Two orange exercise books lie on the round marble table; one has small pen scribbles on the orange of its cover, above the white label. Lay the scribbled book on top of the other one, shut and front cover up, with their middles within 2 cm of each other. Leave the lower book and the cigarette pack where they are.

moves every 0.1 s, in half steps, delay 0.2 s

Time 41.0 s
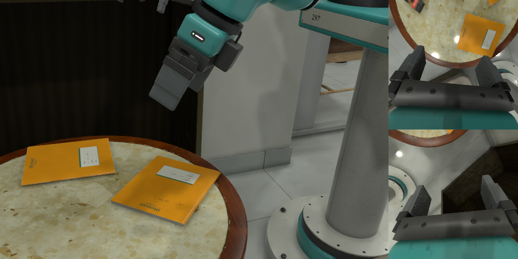C527 R468538484476593472403480517094 L494549376456590504532511594094

hold
L496514504496502499500
L490534513490506496500
L483558523484510493500
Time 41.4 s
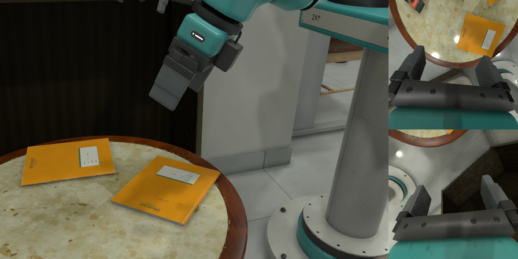C527 R468538484476593472403480517094 L494550376456590504532512594094

L476574530480514489500
L472584534477516489500
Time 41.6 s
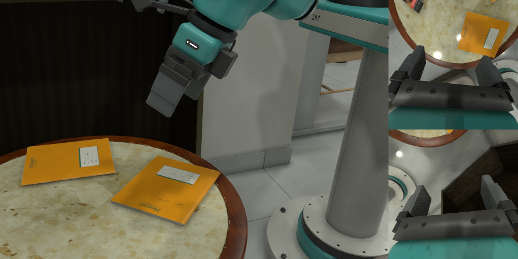C527 R468538484476593472403480517094 L493555378458591501535515592094

L472586534475516489500
L473584533475514489500
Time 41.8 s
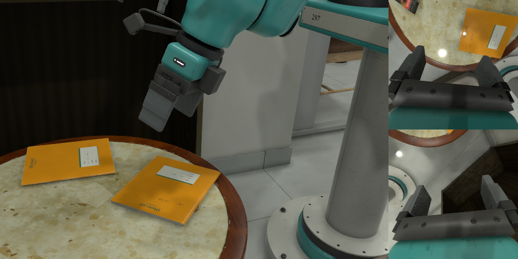C527 R468538484476593472403480517094 L490564382462592496541521589094

L473584535477514489500
L472586534477516489500
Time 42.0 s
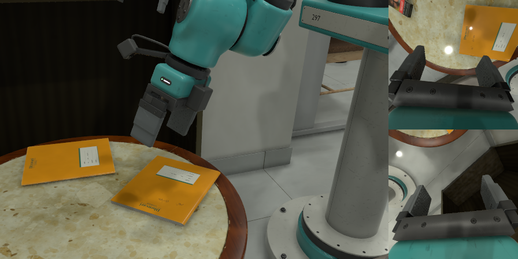C527 R468538484476593472403480517094 L487573385466593489547527584094

L472582534475516489500
L477570528479512490500
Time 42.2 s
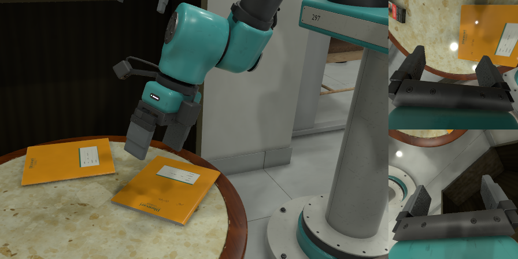C527 R468538484476593472403480517094 L484583389469594483553532578094

L482556521484510493500
L489530511490506496500
